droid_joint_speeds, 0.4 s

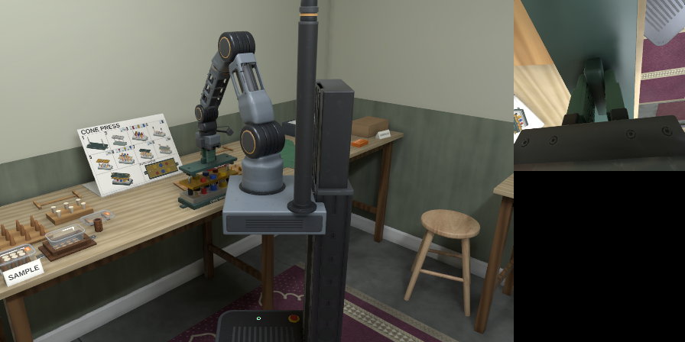R joints 53 20 126 0 34 82, 276 -288 171, 0 -1 -100, -71 71 -1, 16. Torso joints 547. Base. Camera 60 1339 733, 1 -93 -35, -100 -1 -1

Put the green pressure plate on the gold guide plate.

[0.00, 0.06, 0.01, 0.00, -0.07, 0.00, 1.00, 0.000, 0.000, 0.000, 0.000]
